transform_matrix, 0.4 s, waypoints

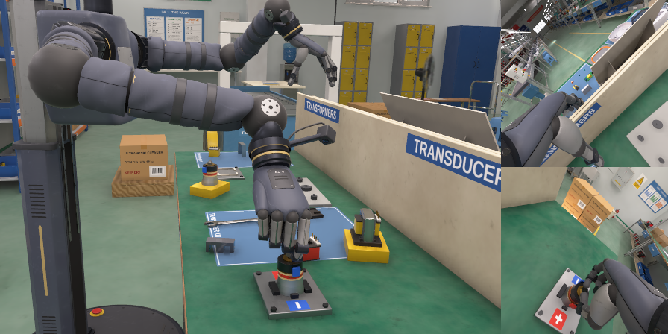R 518 -595 64, 1 0 -100, 25 -97 0, 2, tips 17 34 106, 18 58 108, 7 45 63, -10 42 56, -22 42 51. L 616 89 284, 0 0 -100, -100 0 0, 96, tips 15 12 123, 21 -106 124, 4 -106 125, -13 -107 122, -28 -104 102. Base. Camera 464 -1218 358, -1 97 -24, 100 2 2
right matrix: 0.967 0.255 0.006 0.518 0.255 -0.967 0.001 -0.595 0.006 0.000 -1.000 0.064; gripper: 0.002; thumb: 0.017 0.034 0.106; index: 0.018 0.058 0.108; middle: 0.007 0.045 0.063; ring: -0.010 0.042 0.056; little: -0.022 0.042 0.051
left matrix: 0.001 -1.000 -0.001 0.616 -1.000 -0.001 0.000 0.089 0.000 0.001 -1.000 0.284; gripper: 0.096; thumb: 0.015 0.012 0.123; index: 0.021 -0.106 0.124; middle: 0.004 -0.106 0.125; ring: -0.013 -0.107 0.122; little: -0.028 -0.104 0.102
base: 0.000 0.000 0.000

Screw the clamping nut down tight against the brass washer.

right matrix: 0.870 -0.493 0.002 0.516 -0.493 -0.870 0.000 -0.595 0.002 -0.001 -1.000 0.063; gripper: 0.000; thumb: 0.018 0.041 0.103; index: 0.019 0.050 0.104; little: -0.021 0.041 0.051
left matrix: 0.000 -1.000 -0.002 0.617 -1.000 0.000 0.000 0.089 0.000 0.002 -1.000 0.284
